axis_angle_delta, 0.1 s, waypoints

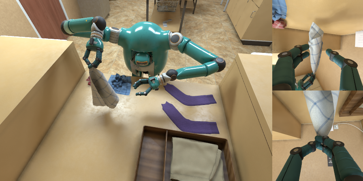R 531 -184 418, 85 0 -53, 0 100 0, 0, tips 0 0 141, 12 1 144, -12 0 143. L 458 30 193, 41 -86 -31, 91 42 2, 45, tips 0 31 146, 12 -31 147, -12 -30 147. Base. Camera 1015 179 878, -62 -17 -77, -21 98 -5

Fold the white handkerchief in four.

right position: 0.0 0.0 0.0; rotation: 0.26 0.97 -0.02 0.5; thumb: 0.0 1.3 -0.8; index: 0.0 -1.0 -0.5; middle: 0.0 -0.9 -0.5
left gripper: 4.5; thumb: 0.0 0.0 0.0; index: 0.0 0.0 0.0; middle: 0.0 0.0 0.0
base: 0.0 0.0 0.0
